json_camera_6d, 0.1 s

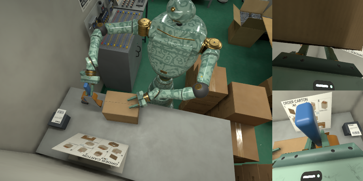R -313 20 928, -12 99 12, -99 -13 4, 22. L -47 97 1029, -92 35 19, 22 85 -48, 50. Base. Camera 1148, -2 -49 -87
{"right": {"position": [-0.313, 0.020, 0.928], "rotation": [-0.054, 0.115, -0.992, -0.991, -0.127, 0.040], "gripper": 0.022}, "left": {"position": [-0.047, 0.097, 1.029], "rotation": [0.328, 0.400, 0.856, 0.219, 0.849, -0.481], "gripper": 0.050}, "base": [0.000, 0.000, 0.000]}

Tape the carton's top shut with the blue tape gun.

{"right": {"position": [-0.314, 0.021, 0.928], "rotation": [-0.052, 0.116, -0.992, -0.991, -0.128, 0.037], "gripper": 0.000}, "left": {"position": [-0.050, 0.101, 1.033], "rotation": [0.340, 0.390, 0.856, 0.222, 0.851, -0.476], "gripper": 0.050}, "base": [-0.003, 0.005, -0.003]}
